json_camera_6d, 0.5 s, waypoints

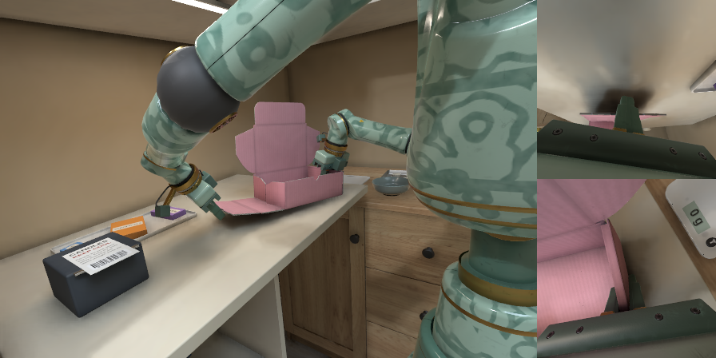R 181 21 924, -18 87 45, 81 -13 57, 9. L -124 87 704, 41 63 65, -63 -32 71, 0. Base. Camera 1145, -10 -96 -25
{"right": {"position": [0.181, 0.021, 0.924], "rotation": [-0.556, -0.468, 0.687, 0.812, -0.131, 0.568], "gripper": 0.009}, "left": {"position": [-0.124, 0.087, 0.704], "rotation": [-0.656, 0.706, -0.268, -0.631, -0.318, 0.708], "gripper": 0.000}, "base": [0.000, 0.000, 0.000]}

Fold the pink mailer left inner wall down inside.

{"right": {"position": [0.179, 0.026, 0.924], "rotation": [-0.585, -0.474, 0.659, 0.804, -0.232, 0.547], "gripper": 0.008}, "left": {"position": [-0.097, 0.060, 0.720], "rotation": [-0.633, 0.754, -0.175, -0.600, -0.334, 0.727], "gripper": 0.000}, "base": [0.000, 0.000, 0.000]}
